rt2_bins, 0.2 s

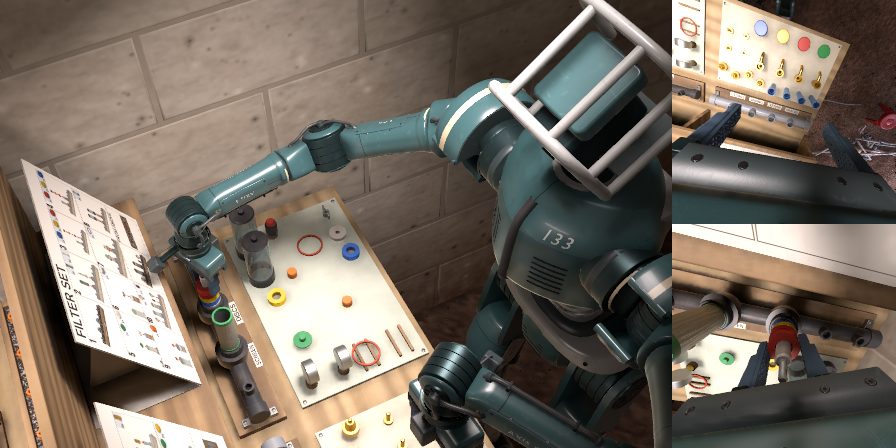R 547 -421 147, 0 0 -100, 36 -93 0, 39. L 406 199 413, 0 0 -100, 0 100 0, 110. Base. Camera 721 586 1530, -27 -57 -78, -88 48 -5

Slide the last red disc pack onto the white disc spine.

0 127 128 128 128 128 128 135 128 128 128 128 128 128 0 128 128 128
